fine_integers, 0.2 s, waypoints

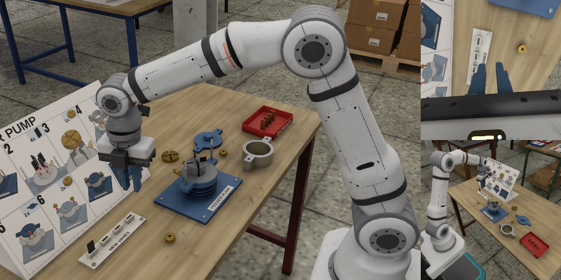R 577 129 143, -1 -1 -100, -98 -21 1, 16. Camera 113 694 725, 36 -76 -55, -90 -44 0
57703,12862,14297,24350,-19654,36,1574

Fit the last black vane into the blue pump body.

59955,18339,12772,23161,-21189,-10,1574
